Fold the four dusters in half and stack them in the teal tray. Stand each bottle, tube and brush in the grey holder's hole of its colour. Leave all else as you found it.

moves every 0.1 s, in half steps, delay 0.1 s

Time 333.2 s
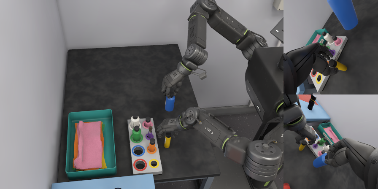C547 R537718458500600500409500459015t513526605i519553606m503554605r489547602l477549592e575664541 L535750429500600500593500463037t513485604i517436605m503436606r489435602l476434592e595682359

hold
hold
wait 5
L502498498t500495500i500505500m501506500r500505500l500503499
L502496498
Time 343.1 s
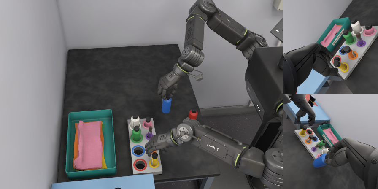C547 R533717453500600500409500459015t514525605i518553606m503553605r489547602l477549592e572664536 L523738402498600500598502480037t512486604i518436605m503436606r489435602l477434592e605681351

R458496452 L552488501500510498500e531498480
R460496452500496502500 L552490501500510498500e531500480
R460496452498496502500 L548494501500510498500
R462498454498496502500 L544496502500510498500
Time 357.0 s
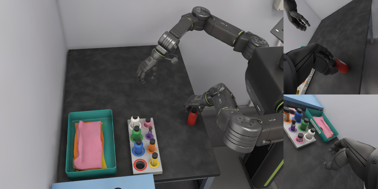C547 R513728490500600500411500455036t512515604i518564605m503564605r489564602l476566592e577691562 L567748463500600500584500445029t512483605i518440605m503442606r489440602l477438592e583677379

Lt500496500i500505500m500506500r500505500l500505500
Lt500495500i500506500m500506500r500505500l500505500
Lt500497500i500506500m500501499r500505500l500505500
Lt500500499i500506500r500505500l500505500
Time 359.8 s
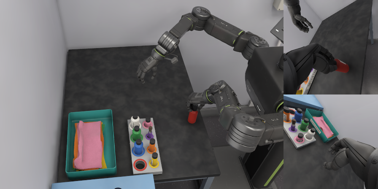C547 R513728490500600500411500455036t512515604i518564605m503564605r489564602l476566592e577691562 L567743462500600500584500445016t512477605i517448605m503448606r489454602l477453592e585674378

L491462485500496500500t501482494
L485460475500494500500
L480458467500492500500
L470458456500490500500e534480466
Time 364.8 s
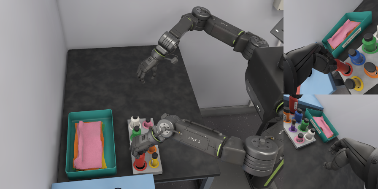C547 R513728489500600500411500455036t512515604i518564605m503564605r489564602l476566592e577691562 L505738400499600499600501501015t513477605i518448605m503449605r489454602l477453592e593681362

L506506498
L504506498
hold
L502502500
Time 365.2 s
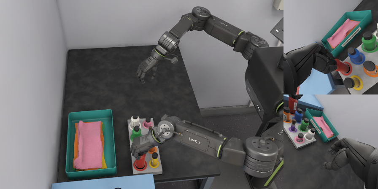C547 R513728489500600500411500455036t512515604i518564605m503564605r489564602l476566592e577691562 L505739400499600499600501501015t513477605i518448605m503449605r489454602l477453592e593681361

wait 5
L504498502
hold
hold
hold
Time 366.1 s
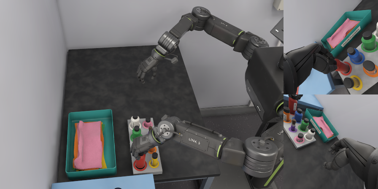C547 R513728489500600500411500455036t512515604i518564605m503564605r489564602l476566592e577691562 L505740400499600499600501501015t513477605i518448605m503449605r489454602l477453592e593682361

hold
L502498498
hold
Li499508497m500510495
hold
L502502500
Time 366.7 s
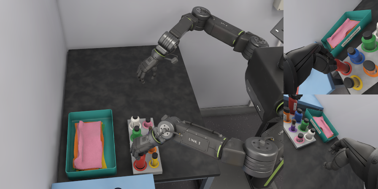C547 R513728489500600500411500455036t512515604i518564605m503564605r489564602l476566592e577691562 L505740400499600499600501501015t513477605i518449605m503449605r489454602l477453592e593682361

L502506500
L502510500
L502512500
L502512500500500498500
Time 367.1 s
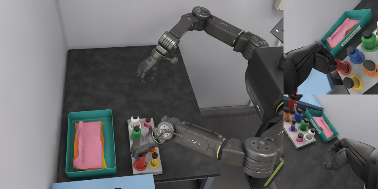C547 R513728489500600500411500455036t512515604i518564605m503564605r489564602l476566592e577691562 L505741400499600499600501501015t513477605i518449605m502449605r489454602l477453592e593682361

L502512500
L502512502
L502512502
L502510502
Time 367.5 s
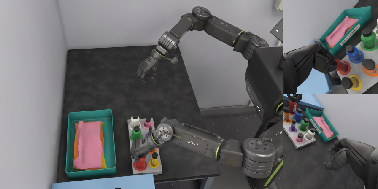C547 R513728489500600500411500455036t512515604i518564605m503564605r489564602l476566592e577691562 L505744400501600499600499501015t513477605i518449605m502449605r489454602l477453592e592683362

L500510500498500500500
L502510500
L502512500
hold
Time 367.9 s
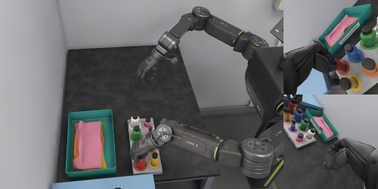C547 R513728489500600500411500455036t512515604i518564605m503564605r489564602l476566592e577691562 L505746400501600498600499501015t513477605i518449605m502449605r489454602l477453592e591684362

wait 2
Lt500491498i500504499m501505498
Lt500499500i500501500m500501500
Lt500501500i500499500m500499500r500499500l500499500
Lt500501500i500498500m500498500r500498500l500498500
Lt500502500i500498500m500498500r500497500l500497500
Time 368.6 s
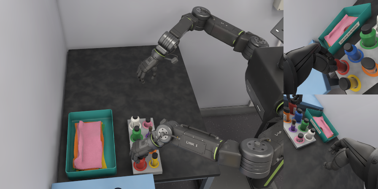C547 R513728489500600500411500455036t512515604i518564605m503564605r489564602l476566592e577691562 L505746400501600498600499501018t513479605i518447605m502448605r489454602l477452592e591685362

Lt500502500i500497500m500497500r500496500l500496500
Lt500507500i500492500m500490500r500490500l500489500
Li500491500m501490500r500485500l499486500
Lt500504500l500488500
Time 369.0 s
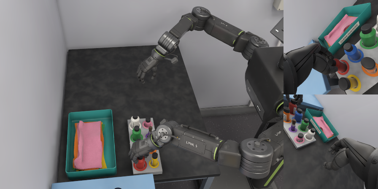C547 R513728489500600500411500455036t512515604i518564605m503564605r489564602l476566592e577691562 L505747400501600498600499501029t513483605i518441605m502441605r489446602l477444592e591685362

hold
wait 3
Lt500499500
L502496500
L502490500
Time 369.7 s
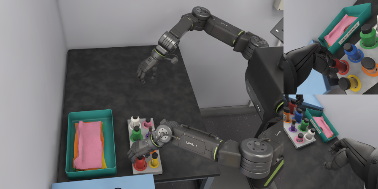C547 R513728489500600500411500455036t512515604i518564605m503564605r489564602l476566592e577691562 L505747400501600498600499501036t513485605i518436605m503436605r489436602l477435592e591685362

L502478500
L504464500502500500500
L504454500e506480500
L506448500e506476502
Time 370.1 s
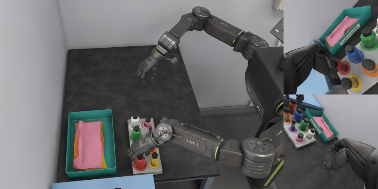C547 R513728489500600500411500455036t512515604i518564605m503564605r489564602l476566592e577691562 L505743400501600499600499501036t513485605i518436605m503436605r489436602l477434592e592684362

L506448500e506476502
L508448502e506482500
L510448503502498500500e508478500
L512448503
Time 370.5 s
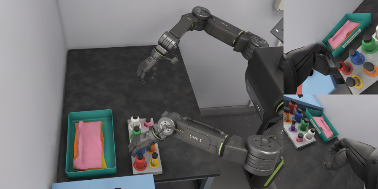C547 R513727489500600500411500455036t512515604i518564605m503564605r489564602l476566592e577691562 L506734400501600499600499501036t513485605i518436605m503436605r489436602l477434592e593680362

L512456503
L510466503
L506480500
L504488500
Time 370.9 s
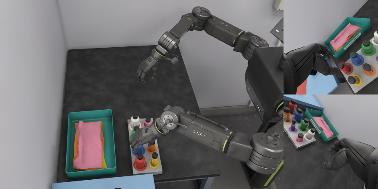C547 R513727489500600500411500455036t512515604i518564605m503564605r489564602l476566592e577691562 L507727401501600500600499502036t513485605i518436605m503436605r489436602l477434592e595676361

hold
hold
hold
R504498500t500497501i500503501m501503500r500503500l501503500 L506498500t500502500i500498500m500498500r500498500l500498500
R506496502t500491501i500509501m501509500r500508500l501509500 L508496498t500508500i500492500m500493500r500492500l500492500
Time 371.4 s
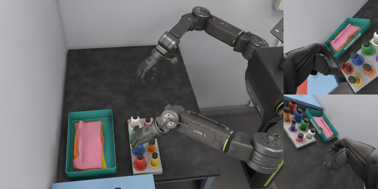C547 R513728489500600500411500455036t512515604i518564605m503564605r489564602l476566592e577691562 L508726401501600500600499502036t513485605i518436605m503436605r489436602l477434592e596676361

R510492505t500486500i500513500m500514500r500513500l500512498 L516492499t500513500i500487500m500487500r500487500l500488499
R514490505500502500500t500484500i500516500m500516500r501516500l500512496 L522488497500502502500t500517500i500484500m500484500r501484500l500487497
R520486507500504500500t500483498i500516498m500517499r501514500l500511495 L530484498t500517499i499487500m500483500r501484500l500488495
R524484509i500511498r500512500l500509496 L536480496500504500500t500513498i500488499m500487500r500487500l500491496
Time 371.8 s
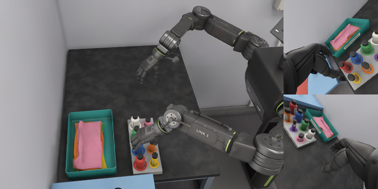C547 R515727490500600500411500455070t512498605i518581606m503581606r489581602l477578591e578691563 L510725400500600500600500502068t513501605i518420606m503420606r489420603l476420590e597675360

R526482509500504498500m500506500 L544476496500504500500l500494497
R527482511500504498500m500502500l499505498 L548476497500504500500i500496499
R529482512500506498500r500501500 L550478497500504500500
R529480512500506500500 L552482497
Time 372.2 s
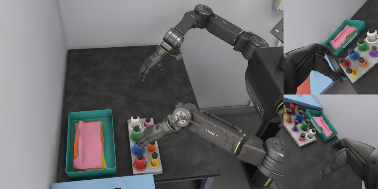C547 R519724492500600500409500458080t512490603i518589604m503589605r489590602l477586587e580690565 L517721400499600500600501499080t512510603i518411604m503411606r489410603l476413586e602674356

R531482512500506500500 L552486497500504498500e533492478
R531484512500504500500 L552488499500504500500
R531486512500506500500 L552492499500504500500
R531488512 L552492501500504500500
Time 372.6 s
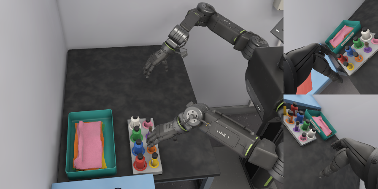C547 R524721494500600500408500461080t512490603i518589604m503590605r489590602l477586587e583689568 L526718399499600500600501497080t512511603i518411604m503410606r489410603l476412586e609673351

R530488510500506500500e515490513 L552494501500504498500
R529488512500506498500e515484511 L554494501500504498500
R531488512500506498500e517480511 L554496501500504498500
R531488512500506500500e518480509 L554496499
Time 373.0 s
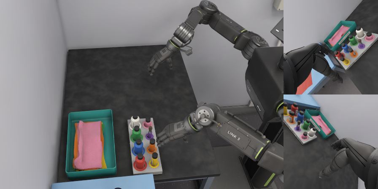C547 R529719496500600500407500464080t512490603i518589604m503590605r489590602l476587586e586687571 L535718399499600500600501495080t512511603i518411604m503410606r489410603l476412586e615674347

R532490510e517486511 L552496501500504500500
R528492509500504500500e516488509 L548496501
R524494509500504498500e512488505 L542498500
R520496507e510490505 L534500500500502498500
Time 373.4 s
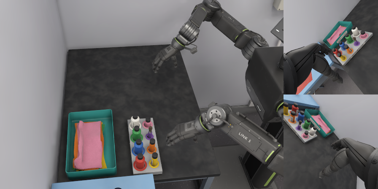C547 R534717498500600500406500467080t512490603i518589604m503590605r489590602l476587586e589684573 L544717399499600500600501493080t512511603i518411604m503410606r489410603l476412586e621675343

R514496505500502500500e506494502 L524500501
R510498503e504496502 L516498501
hold
R504498500
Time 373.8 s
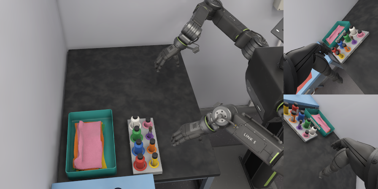C547 R536717498500600500405500468080t512490603i518589604m503590605r489590602l476587586e591683574 L548717399499600500600501492080t512511603i518411604m503410606r489410603l476412586e623676342

hold
hold
hold
hold
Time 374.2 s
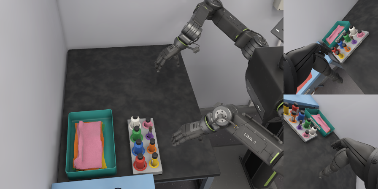C547 R536717498500600500405500468080t512490603i518589604m503590605r489590602l476587586e591683574 L548717399500600500600500492080t512511603i518411604m503410606r489410603l476412586e624676342

hold
hold
hold
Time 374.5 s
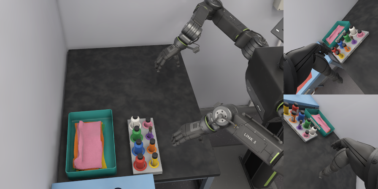C547 R536717498500600500405500468080t512490603i518589604m503590605r489590602l476587586e591683574 L548717399500600500600500492080t512511603i518411604m503410606r489410603l476412586e624676342

hold
hold
hold
hold
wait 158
done
